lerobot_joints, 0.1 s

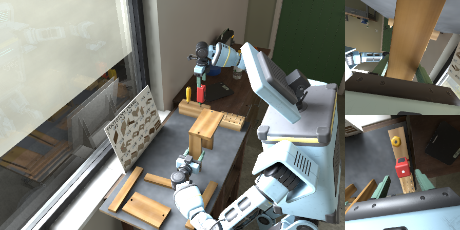R joints 109 39 -72 63 80 -108 21, 598 -359 1107, 0 -3 -100, 1 -100 3, 68. L joints 51 39 -52 94 141 -49 88, 454 51 970, 1 -100 1, 100 1 0, 64. Torso joints 472. Base. Camera 37 1062 2078, 37 -69 -62, -89 -45 -4
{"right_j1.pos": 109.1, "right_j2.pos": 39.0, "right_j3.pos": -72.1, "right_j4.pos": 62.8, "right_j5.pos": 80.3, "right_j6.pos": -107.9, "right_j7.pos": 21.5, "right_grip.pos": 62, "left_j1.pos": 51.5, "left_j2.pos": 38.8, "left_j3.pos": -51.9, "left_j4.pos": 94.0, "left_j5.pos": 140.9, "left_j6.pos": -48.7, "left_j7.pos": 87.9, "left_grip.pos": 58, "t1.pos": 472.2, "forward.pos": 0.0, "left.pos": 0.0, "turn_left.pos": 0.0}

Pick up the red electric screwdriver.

{"right_j1.pos": 108.6, "right_j2.pos": 39.1, "right_j3.pos": -72.2, "right_j4.pos": 63.2, "right_j5.pos": 80.0, "right_j6.pos": -107.4, "right_j7.pos": 21.4, "right_grip.pos": 62, "left_j1.pos": 51.4, "left_j2.pos": 38.8, "left_j3.pos": -51.9, "left_j4.pos": 94.0, "left_j5.pos": 140.9, "left_j6.pos": -48.7, "left_j7.pos": 87.9, "left_grip.pos": 49, "t1.pos": 472.1, "forward.pos": 0.0, "left.pos": 0.1, "turn_left.pos": 0.0}
